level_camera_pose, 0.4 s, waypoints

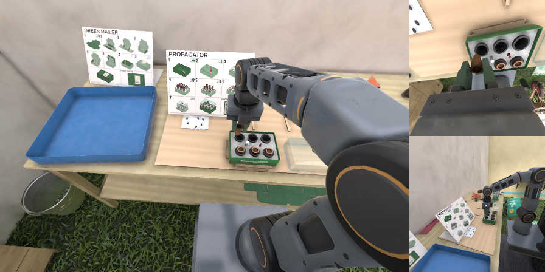R 113 432 358, 0 100 0, 100 0 -7, 24. Base. Camera 553, 0 81 59, 100 0 0
R528608340500600500600500493024 B500500500

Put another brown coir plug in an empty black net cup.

R531609340500600500600500494023
